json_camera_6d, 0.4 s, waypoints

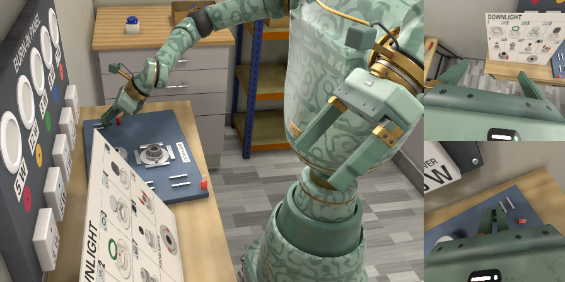R -305 -66 1198, -73 55 40, 0 -59 81, 11. L 140 23 531, -64 75 20, -13 -35 93, 110. Base. Camera 722, 3 -82 -58
{"right": {"position": [-0.305, -0.066, 1.198], "rotation": [-0.679, -0.596, -0.429, 0.003, -0.586, 0.810], "gripper": 0.011}, "left": {"position": [0.140, 0.023, 0.531], "rotation": [-0.760, -0.564, -0.324, -0.132, -0.355, 0.926], "gripper": 0.110}, "base": [0.000, 0.000, 0.000]}

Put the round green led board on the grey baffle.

{"right": {"position": [-0.248, -0.046, 1.160], "rotation": [-0.602, -0.408, -0.687, -0.452, -0.535, 0.714], "gripper": 0.008}, "left": {"position": [0.140, 0.023, 0.531], "rotation": [-0.759, -0.564, -0.324, -0.132, -0.354, 0.926], "gripper": 0.110}, "base": [0.000, 0.000, 0.000]}
